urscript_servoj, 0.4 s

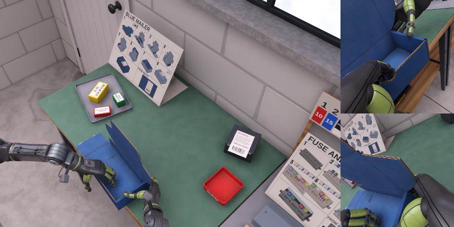R joints 37 38 -47 93 89 -39 43, 513 -46 923, -21 90 -39, 97 13 -20, 88, tips 10 -4 124, 21 99 125, 4 99 125, -13 100 122, -28 99 105. L joints 30 38 -47 119 42 -65 32, 423 67 868, -7 -24 -97, -87 48 -6, 76, tips 14 -2 124, 21 -92 126, 4 -94 125, -12 -92 122, -28 -94 108. Torso joints 434. Base. Camera 235 -542 2012, 43 47 -77, 74 -67 0
servoj([0.6512, 0.6712, -0.8182, 1.6203, 1.5513, -0.6821, 0.7525]) # right
rq_move(21) # right
set_thumb([0.010, -0.004, 0.124]) # right
set_index([0.021, 0.099, 0.125]) # right
set_middle([0.004, 0.099, 0.125]) # right
set_ring([-0.013, 0.100, 0.122]) # right
set_little([-0.028, 0.099, 0.105]) # right
servoj([0.5300, 0.6684, -0.8154, 2.0685, 0.7367, -1.1357, 0.5656]) # left
rq_move(52) # left
set_thumb([0.014, -0.002, 0.124]) # left
set_index([0.021, -0.092, 0.126]) # left
set_middle([0.004, -0.094, 0.125]) # left
set_ring([-0.012, -0.092, 0.122]) # left
set_little([-0.028, -0.094, 0.108]) # left
set_torso([0.434])
set_base([0.000, 0.000, 0.0000])

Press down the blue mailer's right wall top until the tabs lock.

servoj([0.6492, 0.7226, -0.7580, 1.5698, 1.6690, -0.7569, 0.6389]) # right
rq_move(57) # right
set_thumb([0.006, 0.006, 0.124]) # right
set_index([0.021, 0.093, 0.125]) # right
set_middle([0.004, 0.091, 0.125]) # right
set_ring([-0.012, 0.095, 0.121]) # right
set_little([-0.028, 0.095, 0.107]) # right
servoj([0.5299, 0.6629, -0.8272, 2.0478, 0.7583, -1.1575, 0.5656]) # left
rq_move(96) # left
set_thumb([0.015, -0.002, 0.124]) # left
set_middle([0.004, -0.083, 0.125]) # left
set_ring([-0.012, -0.088, 0.122]) # left
set_base([0.000, 0.000, 0.0001])
